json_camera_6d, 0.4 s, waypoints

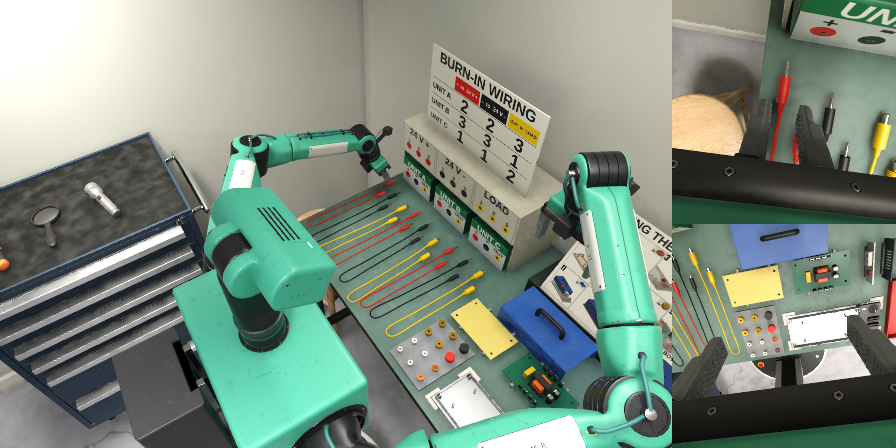R 450 54 966, 7 66 74, 50 62 -60, 110. L 164 -168 1667, 41 45 79, 49 63 -61, 23. Base. Camera 2004, -7 -66 -75
{"right": {"position": [0.450, 0.054, 0.966], "rotation": [0.863, -0.416, 0.288, 0.500, 0.621, -0.603], "gripper": 0.110}, "left": {"position": [0.164, -0.168, 1.667], "rotation": [0.769, -0.638, -0.039, 0.487, 0.625, -0.610], "gripper": 0.023}, "base": [0.000, 0.000, 0.000]}

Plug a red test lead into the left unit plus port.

{"right": {"position": [0.450, 0.054, 0.966], "rotation": [0.863, -0.416, 0.287, 0.500, 0.622, -0.602], "gripper": 0.110}, "left": {"position": [0.184, -0.147, 1.706], "rotation": [0.767, -0.641, -0.044, 0.489, 0.627, -0.607], "gripper": 0.023}, "base": [0.000, 0.000, 0.000]}
